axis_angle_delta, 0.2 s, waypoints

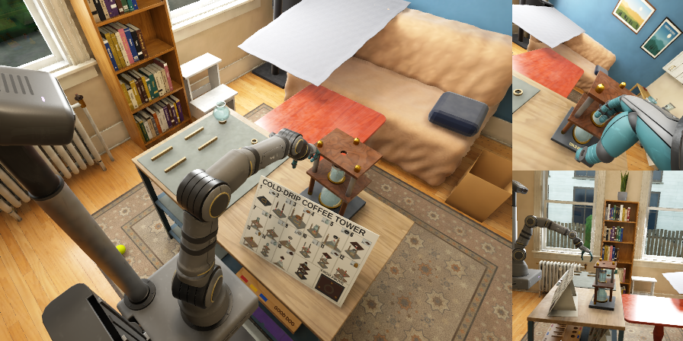R 565 69 315, 5 17 -98, 97 -24 1, 56, tips 13 5 104, 17 73 105, 3 74 105. Base. Camera -36 -304 1063, 47 46 -75, 70 -72 -1

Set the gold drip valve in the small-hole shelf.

position: -3.2 5.5 -3.5; rotation: 1.00 0.08 0.00 0.7; gripper: 5.7; thumb: -0.1 0.0 0.0; index: 0.0 0.1 0.0; middle: 0.0 -0.1 0.0
base: 0.0 0.0 0.0
